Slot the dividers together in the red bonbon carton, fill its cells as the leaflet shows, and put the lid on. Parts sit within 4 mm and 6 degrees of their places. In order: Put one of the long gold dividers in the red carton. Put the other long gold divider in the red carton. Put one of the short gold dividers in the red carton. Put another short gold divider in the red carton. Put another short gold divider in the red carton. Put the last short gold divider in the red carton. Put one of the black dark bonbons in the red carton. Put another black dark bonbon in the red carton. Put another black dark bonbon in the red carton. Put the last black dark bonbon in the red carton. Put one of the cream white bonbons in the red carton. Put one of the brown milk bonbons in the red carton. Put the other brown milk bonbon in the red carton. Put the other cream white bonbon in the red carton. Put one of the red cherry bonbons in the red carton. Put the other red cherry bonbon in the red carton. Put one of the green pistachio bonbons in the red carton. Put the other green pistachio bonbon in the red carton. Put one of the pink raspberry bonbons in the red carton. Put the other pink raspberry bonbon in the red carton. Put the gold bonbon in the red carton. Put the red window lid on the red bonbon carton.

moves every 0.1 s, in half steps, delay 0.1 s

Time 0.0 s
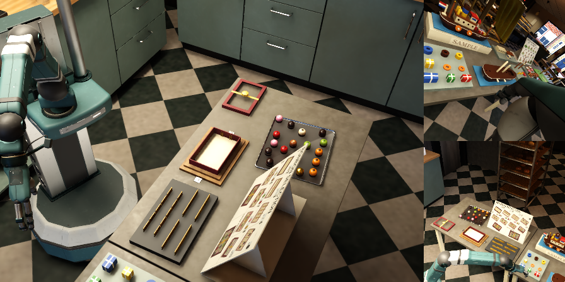C546 R381753428500600500514500401096t515488623i521606624m504606625e361693543

hold
R500498500
R500494500e500494500
R500486500e500486500
R500480500e500478500
R500474500e500472500
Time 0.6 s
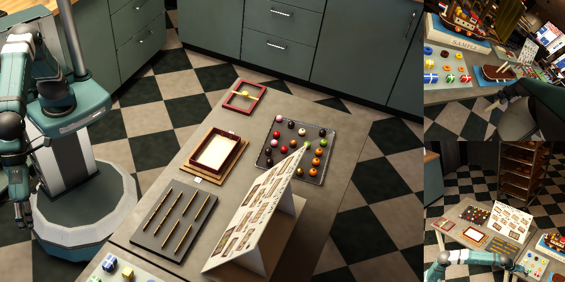C546 R381752428500600500514500401096t515488623i521606624m504606625e361691543

R500466500e500464500
R500460500e500458500
R500454500e500456500
R500450500e500456500
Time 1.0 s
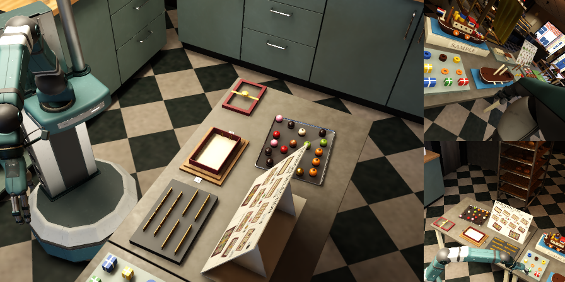C546 R381744428500600500514500401096t515488623i521606624m504606625e361684543

R500446500e500456502
R500450500e500456502
R500456500e500458500
R500460500e500458500
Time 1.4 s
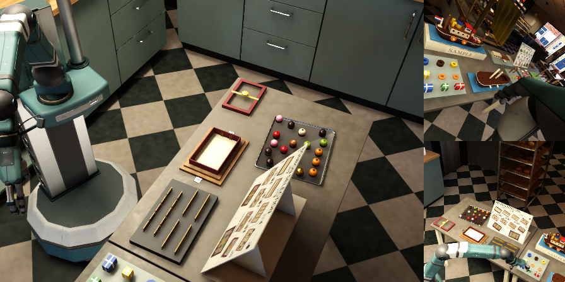C546 R381733428500600500514500401096t515488623i521606624m504606625e361674543

R500458500e500458500
R500458500e500458500
R500460500e500458500
R500458500e500458500
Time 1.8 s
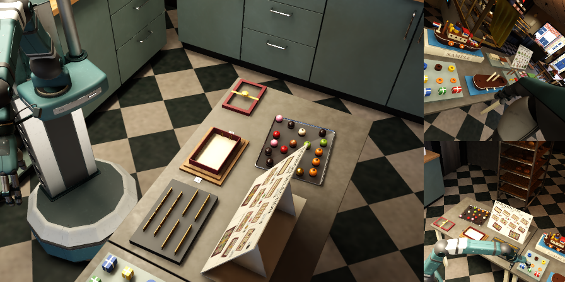C546 R381724428500600500514500401096t515488623i521606624m504606625e361665543

R500456500e500458500
R500458500e500458500
R500460500e500458500
R500458500e500458500
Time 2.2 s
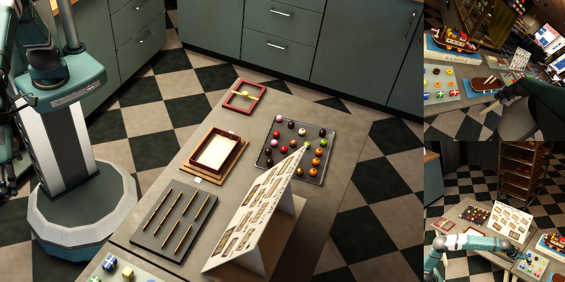C546 R381715428500600500514500401096t515488623i521606624m504606625e361656543

R500458500e500458500
R500458500e500458500
R500460500e500458500
R500458500e500458500
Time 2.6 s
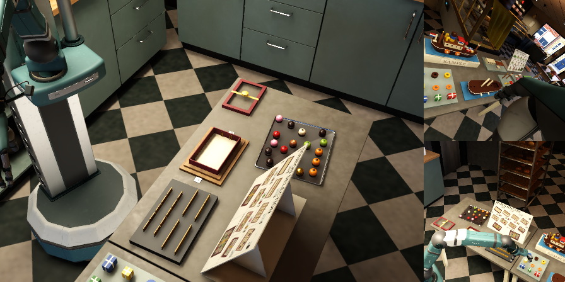C546 R381706428500600500514500401096t515488623i521606624m504606625e361647543

R500458500e500458500
R500458500e500458500
R500458500e500458500
R500458500e500458500
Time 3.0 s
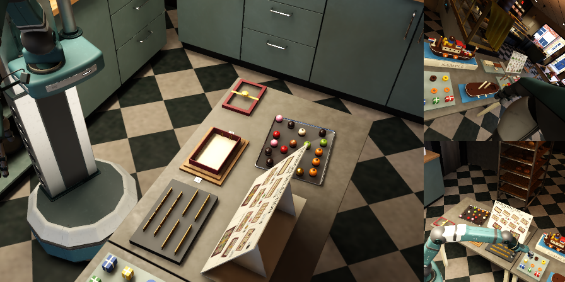C546 R381697428500600500514500401096t515488623i521606624m504606625e361638543

R500456500e500458500
R500458500e500458500
R500460500e500458500
R500460500e500458500
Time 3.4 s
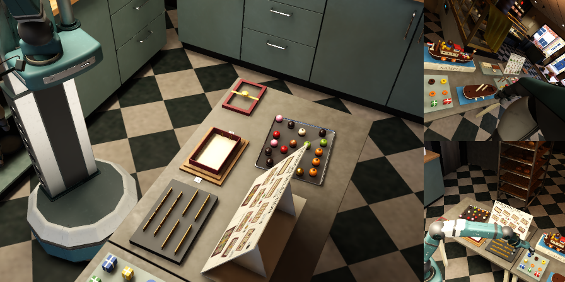C546 R381689428500600500514500401096t515488623i521606624m504606625e361629543

R500458500e500458500
R500458500e500458500
R500458500e500458500
R500456500e500458500
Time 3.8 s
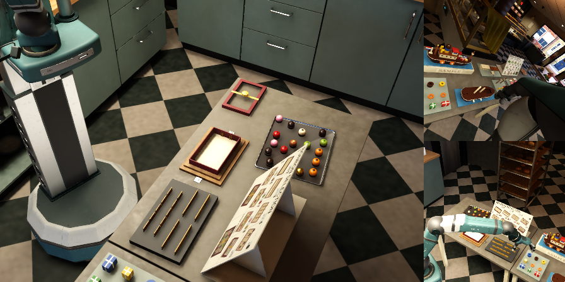C546 R381679428500600500514500401096t515488623i521606624m504606625e361620543

R500458500e500458500
R500458500e500458500
R500460500e500458500
R500458500e500458500
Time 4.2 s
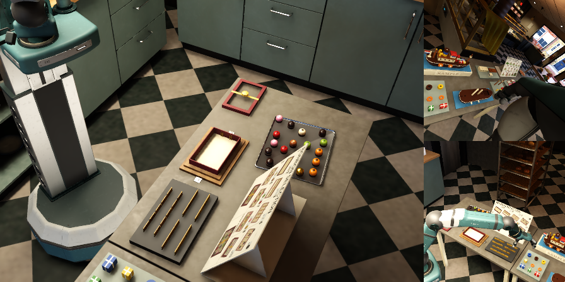C546 R381671428500600500514500401096t515488623i521606624m504606625e361611543

R500460500e500458500
R500464500e500458500
R500470500e500460500
R500478500e500470500
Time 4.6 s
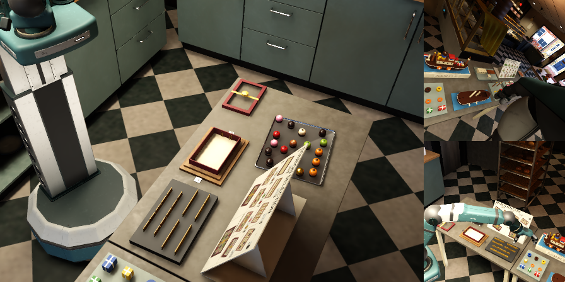C546 R381661428500600500514500401096t515488623i521606624m504606625e361602543

R500486500e500482500
R500492500
hold
hold
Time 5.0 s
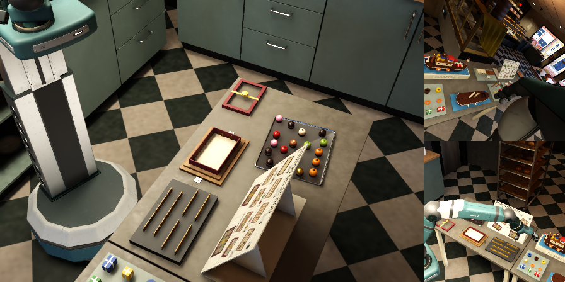C546 R381658428500600500514500401096t515488623i521606624m504606625e361597543

hold
hold
B504500505
B510500515
R502500498 B518500526
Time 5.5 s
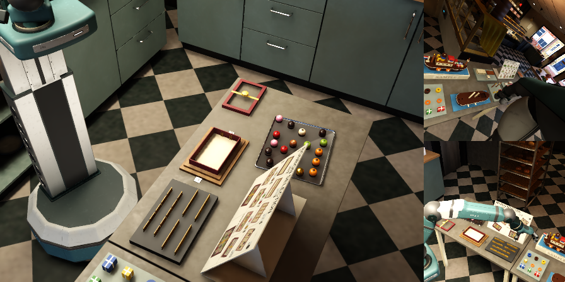C546 R382658428500600500514500401096t515488623i521606624m504606625e361597543

R506500499 B525501536
B532501546
B538502554
R502500498 B544502562
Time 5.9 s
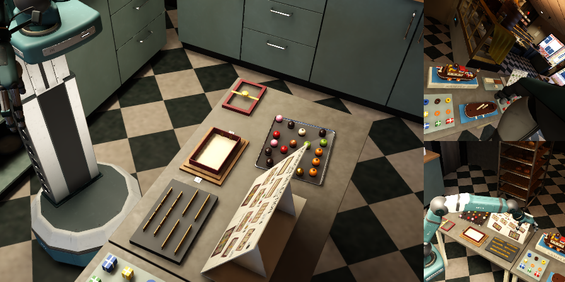C546 R406658425501600500524500403096t515488623i521606624m504606625e373597538

R504502498 B548503568
B552504573
R502500502 B554504577
R502498502 B556504578
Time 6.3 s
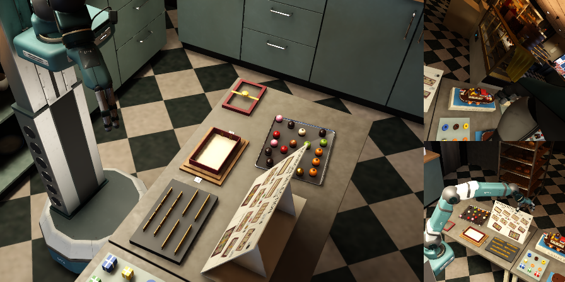C546 R454658427500600500543500410096t515488623i521606624m504606625e399597531

B557504579
B556504579
R502500502 B554504577
B552504574
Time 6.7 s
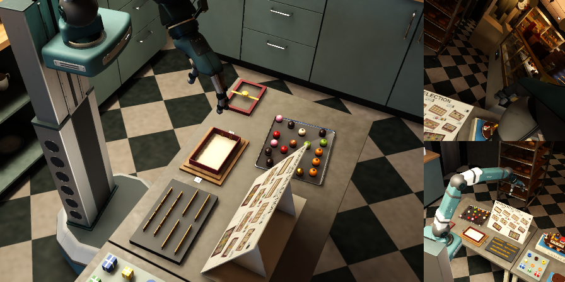C546 R508658441500600500563500423096t515488623i521606624m504606625e430597529

B549504568
B545503562
B540502554
R496498500 B533502546
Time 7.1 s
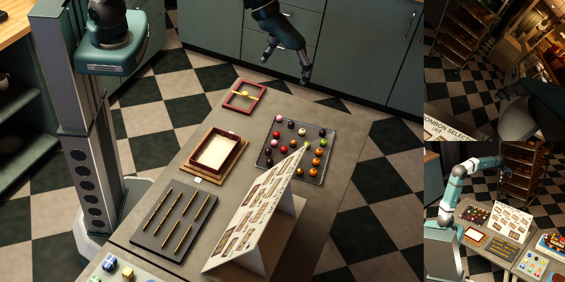C546 R552658465500600500578500438096t515488623i521606624m504606625e458597534

B527502538
R496498500 B520501527
B512501516
R496500498
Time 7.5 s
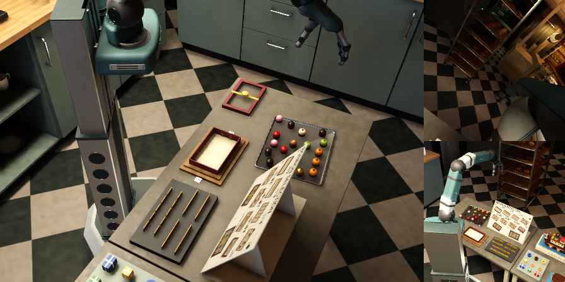C546 R575658482500600500585500447096t515488623i521606624m504606625e472597540

R494498497
hold
hold
hold
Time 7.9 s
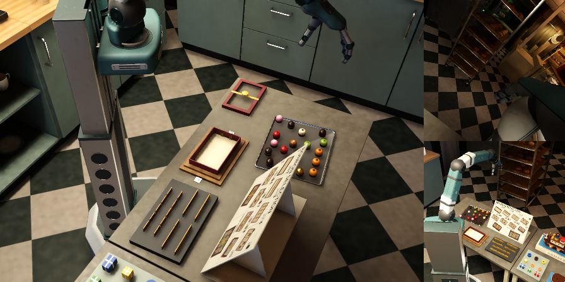C546 R575658483500600500585500448096t515488623i521606624m504606625e474597540

hold
hold
Rt513505501m500492500
Rt515508501i501496501m500485501
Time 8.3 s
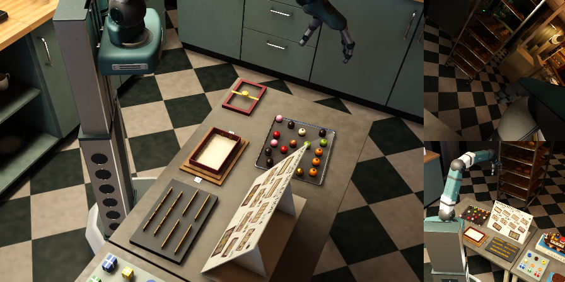C546 R576658483500600500586500448096t515488623i521606624m504606625e474597540

Rt514522503i501485504m499485501
Rt508527503i503485504m498489502
Rt506526501i503485503m499487500
Rt506525499i503484502m500487500
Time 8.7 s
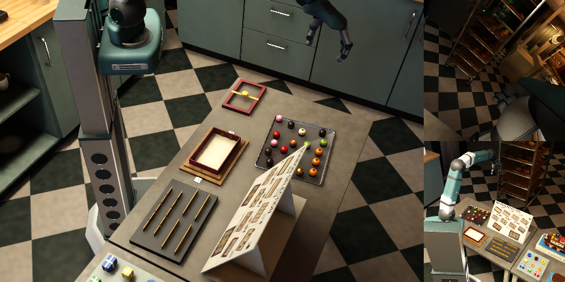C546 R576658483500600500586500448078t530502626i522597627m504592626e474597540

Rt506517498i501484501m501487499
Rt506512497i499485500m501488499
Ri498485499m501489499
Rt502504498i498485498m500489498
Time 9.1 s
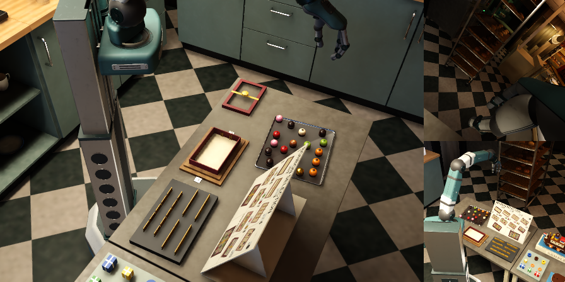C546 R576658483500600500586500448029t538531625i525575629m503575626e474597540

R500500498i498485497m500489498
Ri498485496m500489498
Ri498487496m501490498
Ri499490496m501490497
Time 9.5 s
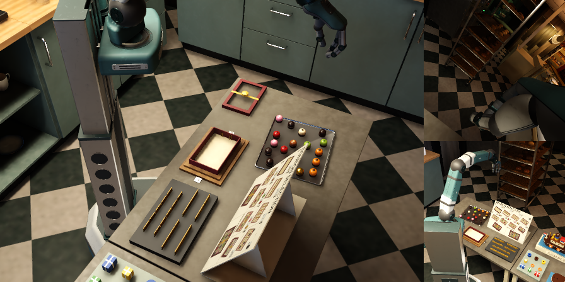C546 R576658483500600500586500448009t540535623i522556626m504561624e474597540

R494508503i499494497m501490497
R485524509i500496497
R475546514i499496497
R460568520i500496497
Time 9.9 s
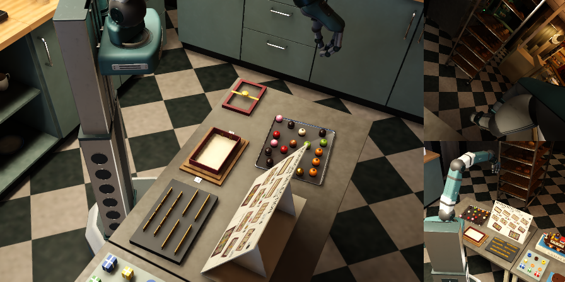C546 R575660484500600500586500448000t540535623i521546622m505549621e473597541

R452584524500502500500i499496497
R447588525i500496497
R448590523i499497497
R448590523i500497497
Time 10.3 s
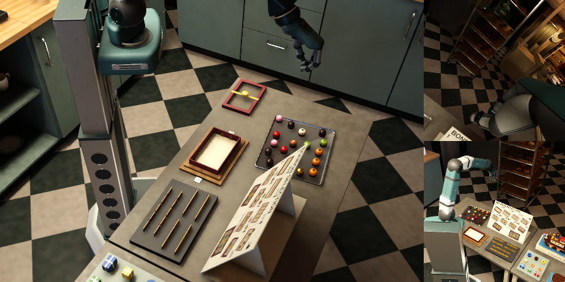C546 R565677489500600500585500448000t540535623i520541618m505548620e468594544

R450590523500502500500i500498497
R449590525i500498497
R448590523i500498497
R446590523500502502500i500497496
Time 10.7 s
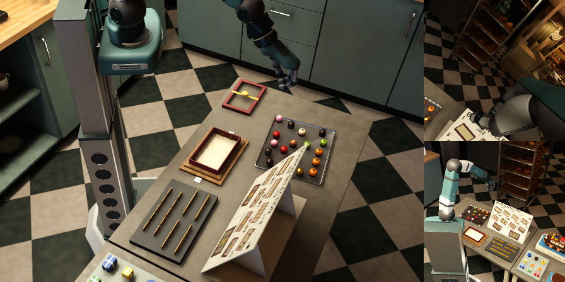C546 R554697494501600500585499447000t540535623i520538614m505548620e466593544

R448590523i499498496
R448590523500502500500i499498496
R450590523500502500500i499498496
R449590525i500498496
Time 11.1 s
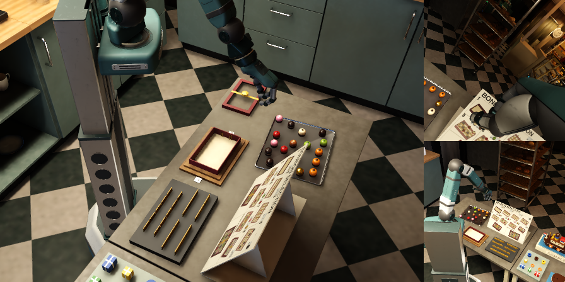C546 R543716499500600500584499446000t540535623i519535609m505548620e469595541

R447590525500502500500i500498496
R447590525i500498496
R447590525500502500500i500498496
R450590523500502500500i500499496
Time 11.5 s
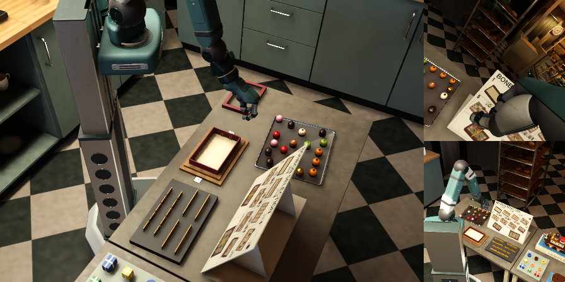C546 R533733503501600500583499445000t540535623i519532605m505548620e478601535

R450590523500504500500i500499496
R448590523i500499496
R447590525500502502500i500499496
R450588523500504500500i500499496
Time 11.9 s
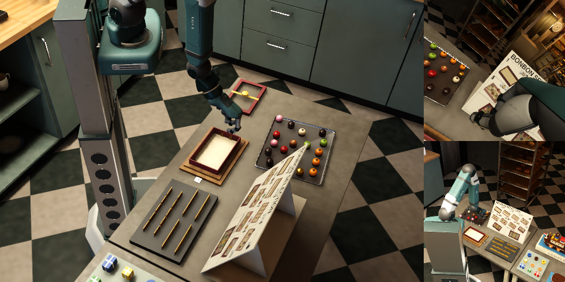C546 R520755509501600500582499443000t540535623i519531599m505548620e491614525

R456576520500504500500i500500496
R466558515i500500496
R479534508i500500496
R490514503i500500496
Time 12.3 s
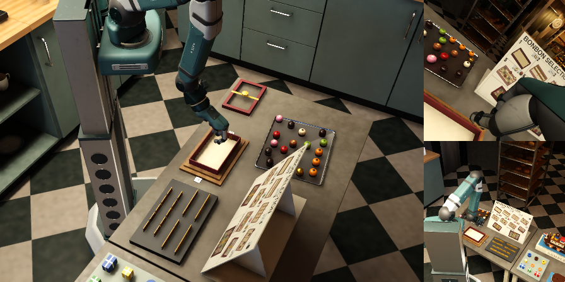C546 R511771514500600500581500441000t540535623i519530594m505548620e501632516

Ri500500496
Ri500500496
Ri500500496
R500500498502504500500i500500496
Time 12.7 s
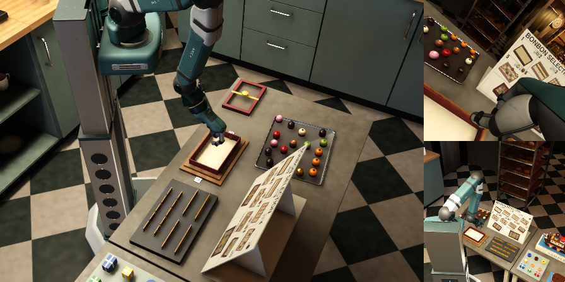C546 R510773514500600500581500441000t540535623i519530588m505548620e502635515

R498500498506508501500i500500496
R496502496512516501500i500500496
R495504493518524502500i500501496
R493506491522528502500i500501496
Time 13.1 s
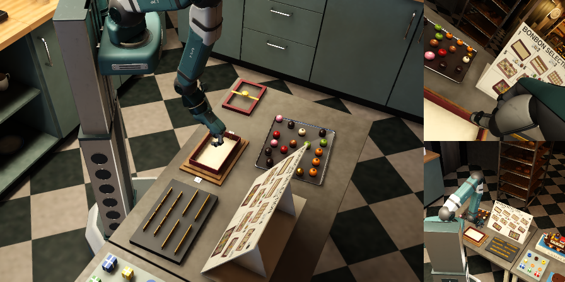C546 R509773514500600506575504434000t540535623i519530583m505548620e501634515

R493506489522530504500i500501496
R493506489520530504500i500501496
R491506491520530504500i500501496
R489506491520532504500i500501496
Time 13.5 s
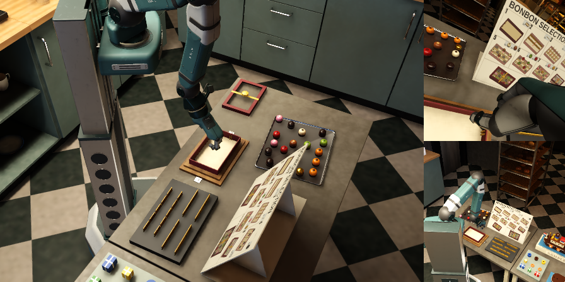C546 R508775512501598522559517421000t540535623i519532578m505548620e498632513

R491506489520532504500i500502496
R491506491520532504500
R491506491518532504500i501502497
R491506491518532506500i501502497
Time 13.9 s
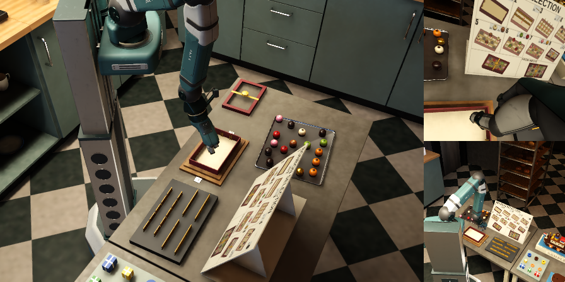C546 R506776511504594534541529414000t540535623i519534574m505548620e496631511

R489506491518532506500i501502497
R489506489518532506500i500502497
R489506491516532505500i500502497
R491506491515532507500
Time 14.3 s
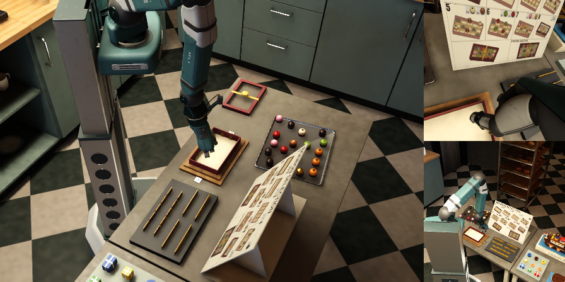C546 R504777510511588545515544411000t540535623i520536570m505548620e494631509

R491508491515534507500
R489508493515534507500
R489506493515534507500
R489506493513532509500
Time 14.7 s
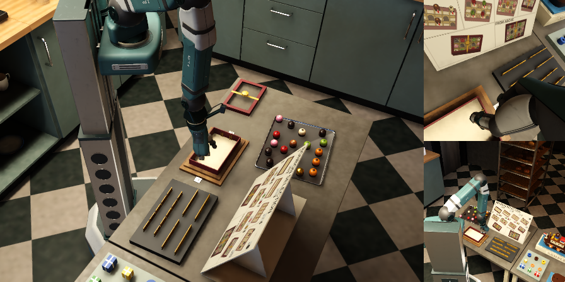C546 R503779509519584551490554416000t540535623i520538568m505548620e492631507

R491506493513532509500
R493506493511528509500
R492504495507520507500
R496502498506512505500
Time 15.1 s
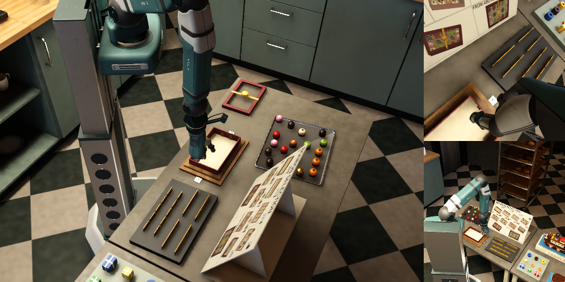C546 R501780507525580554469560426000t540535623i520538568m505548620e491632505

hold
hold
R489504489500502500500
R474508473500504500500
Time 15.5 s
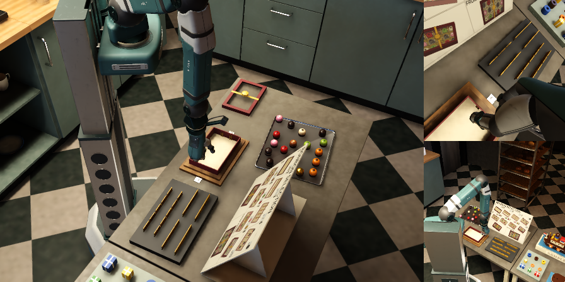C546 R501780507526580554465560428000t540535623i520538568m505548620e491633505

R456514456500504500500
R443518440498506500500
R436522434498506500500
R434522434500506500500
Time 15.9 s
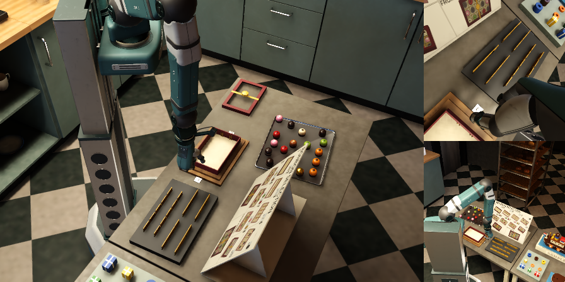C546 R492783498528580553462560430000t540535623i520538568m505548620e483635496

R434522434
R434520432500504500500
R432522429
R432522431
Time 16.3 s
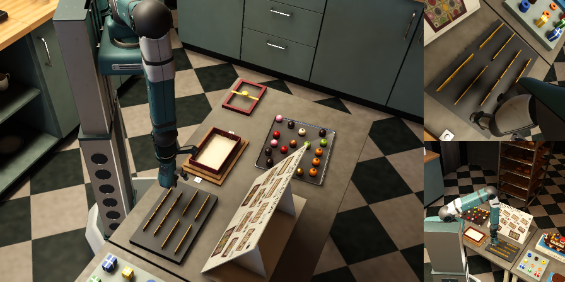C546 R478788483530580552460560431000t540535623i520538568m505548620e468641486

R436520434498498500500
R442518436
R452516451500498500500
R469510467500498500500
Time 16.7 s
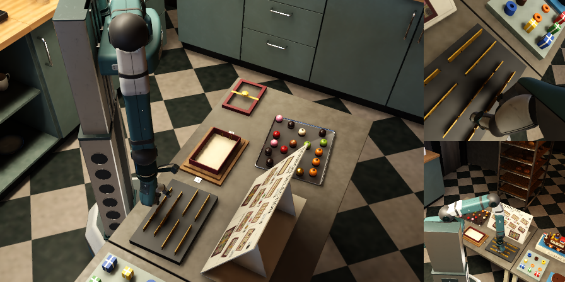C546 R463792467530580552460560431000t540535623i520538568m505548620e454646480

R485506485
hold
R500500500
hold
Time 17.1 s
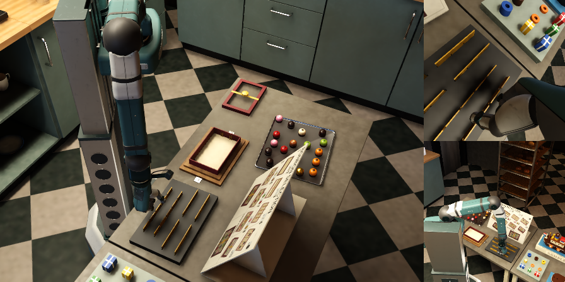C546 R460794464529580552461560430000t540535623i520538568m505548620e450649479

Rt490510499
Rt490512498
Rt492511498
hold
hold
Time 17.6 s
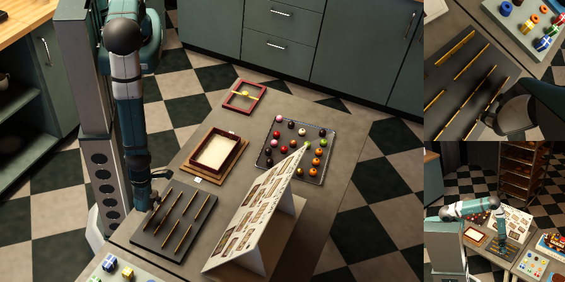C546 R460794464529580552461560430000t531545622i520538568m505548620e450648479

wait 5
R506518497500498500500
R513534493
R513534493
R511524495
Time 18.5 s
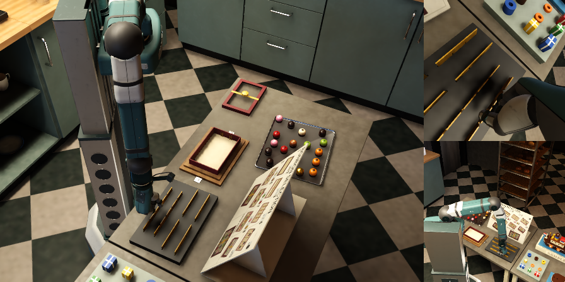C546 R461796464529580553462560430000t531546621i520538568m505548620e451652478

R506512499
R502504500
hold
Rm499500499
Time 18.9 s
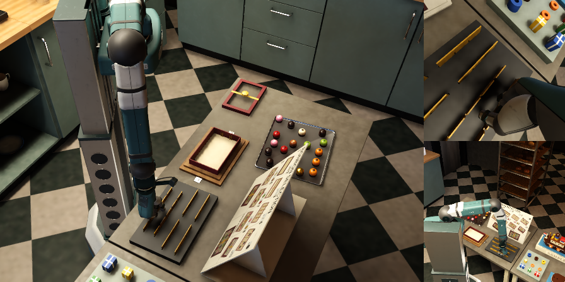C546 R463800463529580553462560430000t531546621i520538568m505548620e453655478

Rt488504499m499501499
Rt487504499
hold
Rm501500501
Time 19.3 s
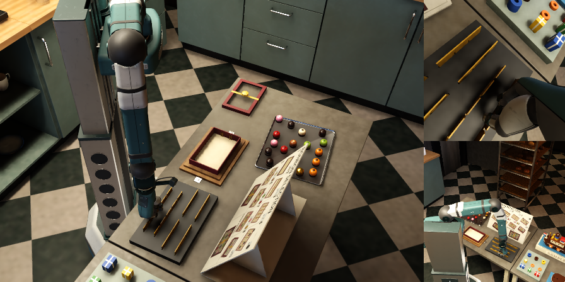C546 R463800463529580553461560430000t520548621i520538568m504548619e453655478

Rt496504498m501500502
Rt495507497m501500503
Rt494509496
R502500500t493510495
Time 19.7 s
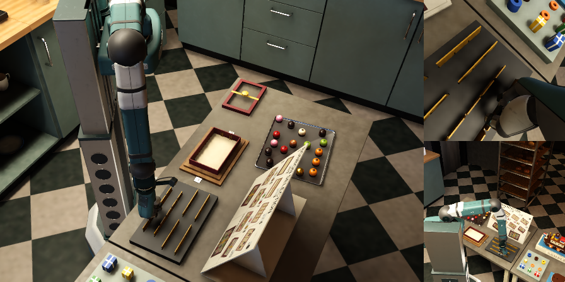C546 R463800463529580553461560430000t519549621i520538568m505548621e453655478

Rt492510495m500500499
Rt491511495m499500498
hold
R498500500
